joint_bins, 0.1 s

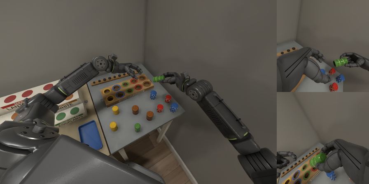R joints 45 24 -53 100 44 -43 86, 563 67 215, -2 90 -44, 99 -3 -11, 25, tips 13 20 104, 20 57 105, 5 57 105, -8 34 48, -18 34 43. L joints 26 56 -24 105 93 -48 47, 531 195 229, -6 -89 -45, -98 -2 18, 49, tips 13 -8 105, 20 -70 106, 5 -70 105, -8 -34 55, -18 -33 50. Torso joints 754. Base. Head 22 51. Camera 125 30 618, 59 24 -77, 37 -93 0

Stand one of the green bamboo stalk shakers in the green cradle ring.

116 124 135 134 123 138 136 32 128 128 128 128 128 128 128 128 128 128 128 128 128 129 128 120 122 137 126 143 131 123 155 128 128 128 128 128 128 128 128 128 128 128 128 128 128 128 128 128 128 128 128 128
